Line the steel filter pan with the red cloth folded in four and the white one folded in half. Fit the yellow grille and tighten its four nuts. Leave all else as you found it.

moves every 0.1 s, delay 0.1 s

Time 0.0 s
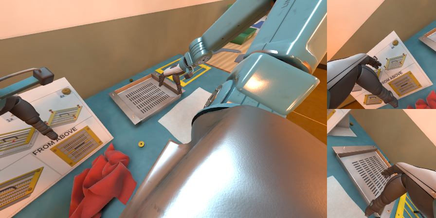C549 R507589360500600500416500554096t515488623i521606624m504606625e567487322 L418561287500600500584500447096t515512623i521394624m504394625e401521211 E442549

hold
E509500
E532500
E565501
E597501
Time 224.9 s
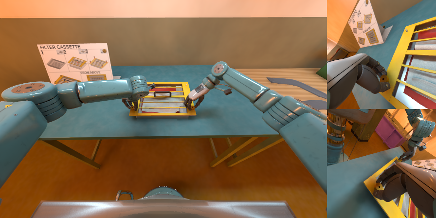C550 R539615349500600500403500475019t515529624i524562626m507563625e588562293 L454615349500600500585500447021t515475625i524440626m507437626e414553299 E500550

Rt502519494i498489496m500490496 Lt501487497i499504498
R500500500500501500500 Lt501486496i498506498m500507497
R500500501500516500500 L500500500500515500500
R501500501500536500500 L500500500500536500500
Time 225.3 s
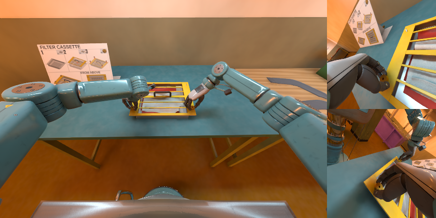C550 R539615348500600500402500478017t515530624i524562625m507562625e588562293 L455615349500600500584500445017t515472624i524441625m506439625e414553299 E500550

R501500501500547500500 L500500500500547500500i499507498e462488486
R501500501500548500500e535499477 L500500500500548500500t500485496i499508497m500508497
R500500501500547500500 L500500500500547499500t500483495
R500500501501546501500e517502484 L500500500500546499500t500481494i498509496m499509496
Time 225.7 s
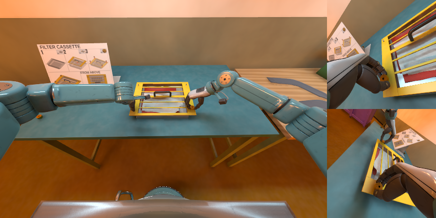C550 R539615349501600499409501542017t516530624i524562625m507562625e602564284 L455615349499600500532500405017t516472624i524441625m507439625e401549294 E500550

R501500501501546501500 L500500500500545500500
R501500501500547501500 L500500500499546500500
R501500501500546500500 L499500500499546500500i498510497e487481492
R501500501501541500500 L499500500500540499500
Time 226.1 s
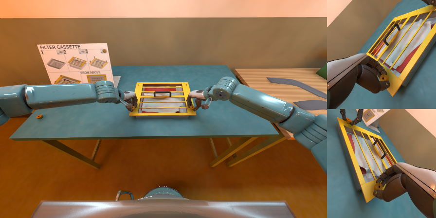C550 R539615349500600499456501590017t516529624i524562625m507562625e606566280 L455615348499600499465499406016t516471624i524440625m505439625e390546287 E500550

R501500502501534500500 L499500501500533499500
R501500502500531500500 L499500501500530500500t499483495
R501500502500530500500i498490497m499492497 L499500502500530500500
R501500502500531500500 L499500502500530500500e503518501
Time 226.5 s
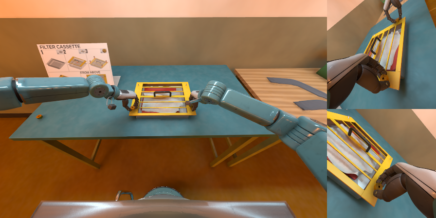C550 R539615349499600500505500600017t516529624i524561625m507561625e600571282 L455615348499600500425500434016t516471624i524440625m505440625e389540287 E500550

R501500501500531500500 L499500502500531500500e506528501
R501500502500534499500 L499500502500534500500
R502500502499542499500 L499500502499542500500t497482494
R502500501499542500500e462505514 L499500502499542499500
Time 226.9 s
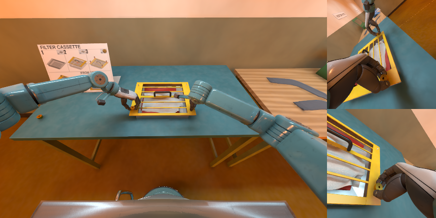C550 R539615349499600500551500586017t516529624i524561625m506561625e590575286 L455615348499600500403499477016t517471624i524440626m505440625e392549288 E500550

R501500501500526499500 L499499501500526499500
R501500501500509499500
hold
Lt499484495
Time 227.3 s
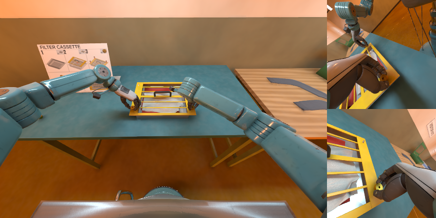C550 R539615349500600500576500565017t516529624i524561625m506561625e579576290 L455615348500600501400500509016t515471624i524440626m505439625e399553292 E500550

Rt501514496i499494498m500495498 L500500501t499489497i499507497m500507497
R502500500500498500500t500503500i500499500m500499500 L500500501500498500500t500497499i500502499m500502499
R502500500500496500500t500499500i500501500m500501500 L500500501500496500500t500501500i500499500m500499500
R501500501499495500500t500499500i500501500m500502500 L500500501499495500500t500501500i500498500m500498500
R500501501499489500500t500499500i500502500m500502500 L500500501499489500500t500501500i499498500m500498500
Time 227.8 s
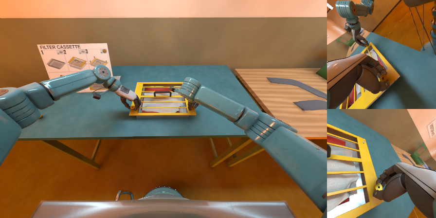C550 R539615349500600501574500567020t516527625i524562625m506562625e580576289 L455615348500600501400500506019t515472624i524439625m505438625e399553292 E500550

R500501501500472500500t500499500i500503500m500503500 L499500501500473501500t500502500i499498500m500498500
R500501500500459500500t500497499i500506500m500505500 L499500500500460501500t500504500i499493500m500495500
R500500499500458500500m500505500e537489487 L500499499500459500500t500503500i500493500
R500500499500462500500t499499499 L501499500500463499500t500501501m501497500
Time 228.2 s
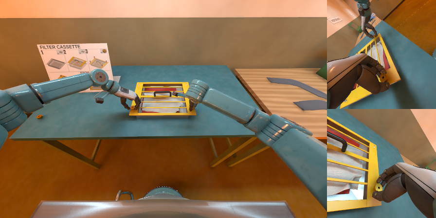C550 R540615349500600500546500589026t516524625i524565625m506565625e589575286 L455616349499600500404499471025t515475624i523435626m505435625e392551288 E500550

R500500500500465500500t499501500 L500500500500465499500i500499500
R499500500500466500500 L500500500500466499500t500499500i500501500e494496496
R499500500500466501500 L500500500500466500500m500499500
R500500500499463501500t500501500 L500501500500463500500
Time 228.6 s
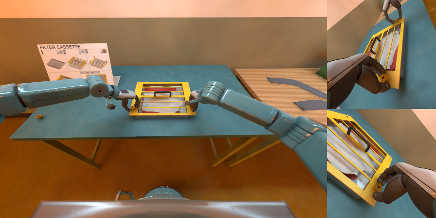C550 R539615349501600500494500600030t515524624i524568625m506569625e601570282 L455615348500600500432500427029t515476625i523430626m506432625e387546285 E500550

R500500500499458500500 L500499501501457500500
R500500500500455500500e509482501 L500499501501453500500
R500500500501455501500 L500499502501454500500
R501500501500455501500 L500500502500455500500
